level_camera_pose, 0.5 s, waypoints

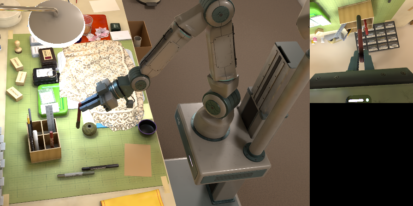R -90 1077 895, -82 51 -24, 23 -8 -97, 11. Camera 1296, 12 75 66, 99 -15 0
R477769474418551476523492403011

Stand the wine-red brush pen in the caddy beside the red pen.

R460771468415547475524492403000
